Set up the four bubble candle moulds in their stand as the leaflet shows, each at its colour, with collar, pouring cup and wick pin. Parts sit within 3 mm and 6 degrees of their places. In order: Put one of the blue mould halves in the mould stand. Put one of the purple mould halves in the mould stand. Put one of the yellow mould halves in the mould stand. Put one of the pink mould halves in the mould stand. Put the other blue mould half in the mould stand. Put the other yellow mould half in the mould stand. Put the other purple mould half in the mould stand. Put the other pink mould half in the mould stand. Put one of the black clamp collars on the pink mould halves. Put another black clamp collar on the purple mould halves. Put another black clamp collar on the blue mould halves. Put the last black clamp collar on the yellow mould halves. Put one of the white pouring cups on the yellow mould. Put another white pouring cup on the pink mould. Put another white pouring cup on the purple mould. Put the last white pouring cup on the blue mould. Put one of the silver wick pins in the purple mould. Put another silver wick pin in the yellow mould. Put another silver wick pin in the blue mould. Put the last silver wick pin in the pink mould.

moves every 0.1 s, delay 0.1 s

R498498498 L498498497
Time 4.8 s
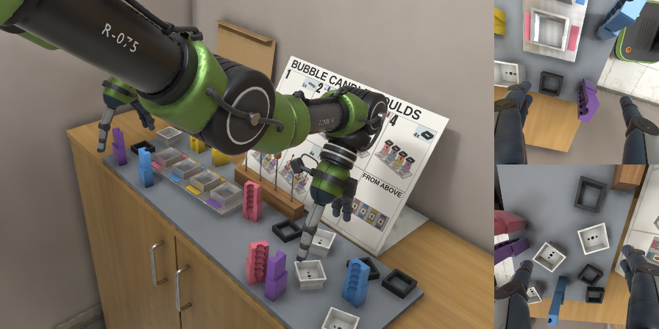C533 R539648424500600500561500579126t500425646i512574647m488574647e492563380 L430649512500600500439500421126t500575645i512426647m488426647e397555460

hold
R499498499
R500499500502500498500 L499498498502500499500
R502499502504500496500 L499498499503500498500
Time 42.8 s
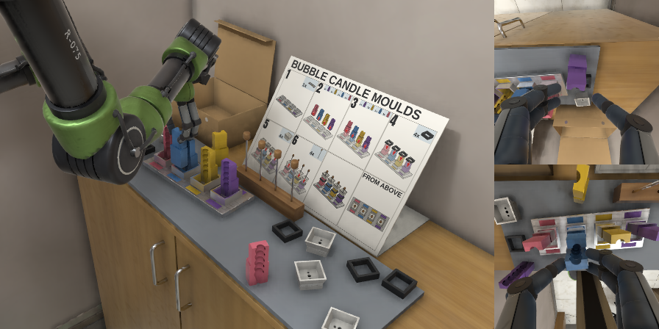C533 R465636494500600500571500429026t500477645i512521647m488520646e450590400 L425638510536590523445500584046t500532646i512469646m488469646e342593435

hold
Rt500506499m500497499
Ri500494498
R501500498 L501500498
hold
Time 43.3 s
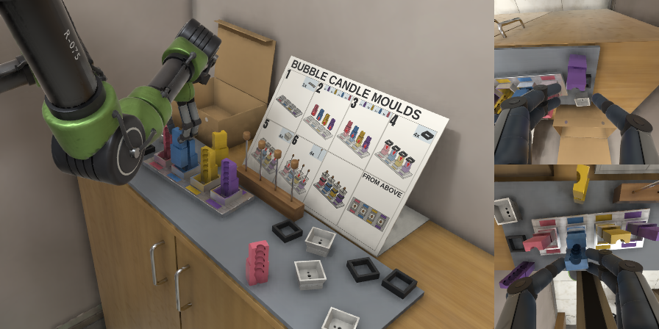C533 R465636494500600501571501429026t500477645i512521647m488520646e450590400 L425638510536590523445500584046t500532646i512469646m488469646e342593435

hold
Rt500505498
Rm500497500
Rt500504499i500495499m500498500
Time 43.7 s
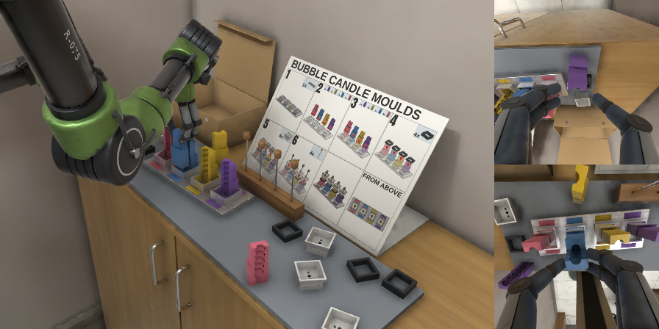C533 R465636494500600501571501429026t500477645i512521647m488520646e450590399 L425638510536590523445500584046t500532646i512469646m488469646e342593435

Rt500505499
R500499499500501500500t500506498i500494498m500496498
R501500501499502500500m500496499
R502502502499503499500t500505499m500497499
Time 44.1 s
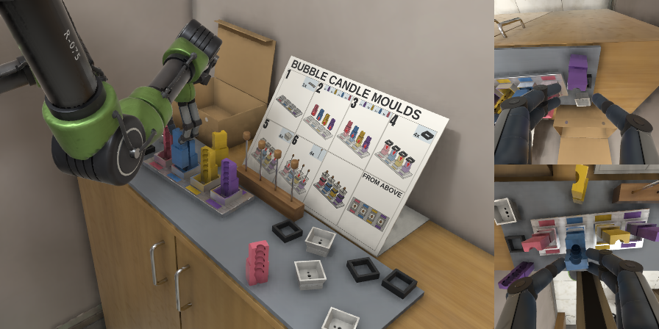C533 R465636494500600500571501429027t500477645i512521647m488520647e450590399 L425638510536590523445500584046t500532646i512469646m488469646e343593435

R502505503499503499500t500506499m500497499
R502508502500503499500t500507498i500493498m500496499
R501511501
R500511500t500506498
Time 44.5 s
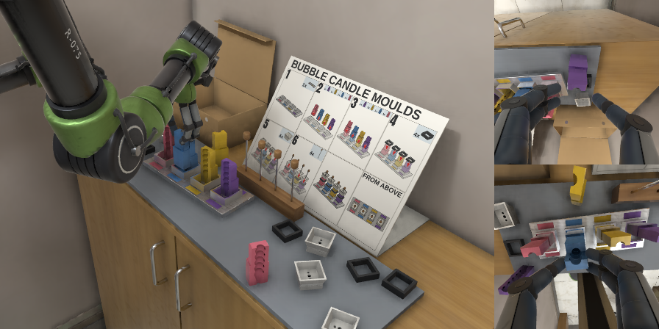C533 R466638495500600499568499427026t500477645i512521646m488520646e450590401 L425638510536590523445500584046t500532646i512469646m488469646e343593435

R500511499
R500510499
R500507498
R500504499
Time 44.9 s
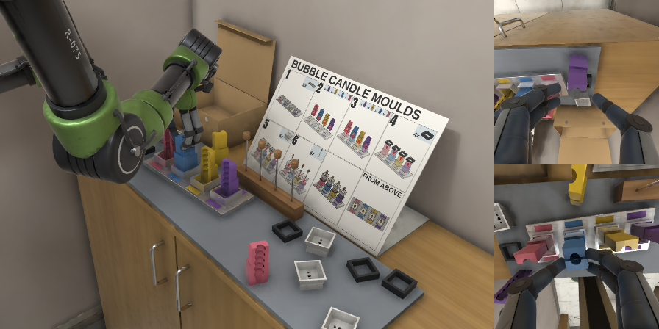C533 R466642495501600499568499426026t500477645i512521646m488520646e450590400 L425638510536590523445500584046t500532646i512469646m488469646e342593435

hold
hold
hold
Rt500505499i500495499m500497499
R499498499t500502500i500498500m500499500
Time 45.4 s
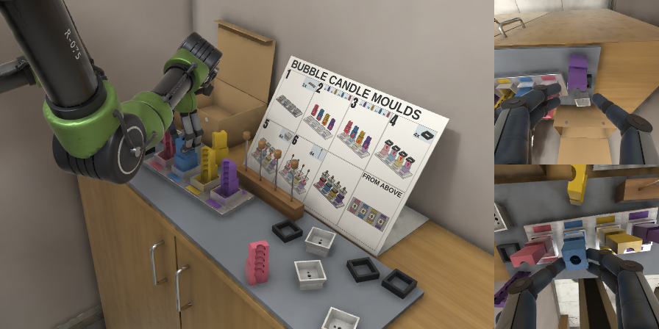C533 R466643495501600500568499426026t500477645i512521646m488520646e450590400 L425638510536590523445500584046t500532646i512469646m488469646e342593435

Rt500499500i500501500m500501500
R499498499t500498500i500502500m500502500
R500494499t500497500i500503500m500504500
R500489499t500496500i500504500m500505500
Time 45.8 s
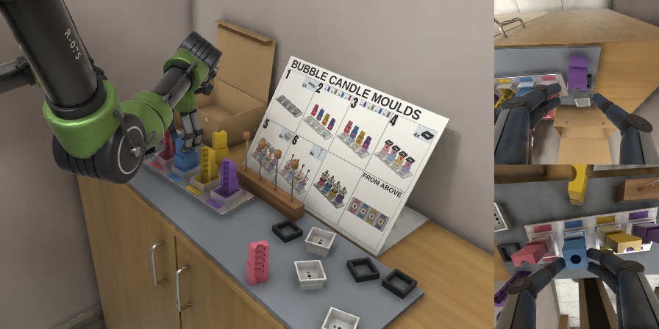C533 R466642495501600500568499426030t500475645i512523647m488522647e450590400 L425638510536590523445500584046t500532646i512469646m488469646e342593435

R500486499500499500500i500504500m500505500
R501486500500497500500
R505489503501490499500m500502500
R511492508503480498500t500499500
